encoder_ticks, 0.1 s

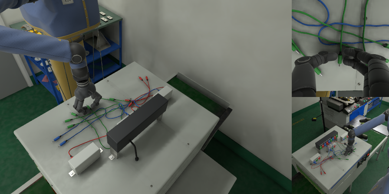R joints 106 52 -122 119 -66 -7 -112, 673 -323 9, 12 -1 -99, -6 -100 0, 15, tips 0 -19 158, 15 18 160, -15 18 160. Torso joints 934. Base. Camera 1302 -660 887, -40 54 -74, 73 68 9
3257,2642,661,3406,1292,1966,769,15,0,-19,158,15,18,160,-15,18,160,934,0,0,2048

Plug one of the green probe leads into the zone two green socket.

3256,2640,662,3401,1290,1976,773,8,0,-14,158,15,13,160,-15,13,160,934,0,0,2048
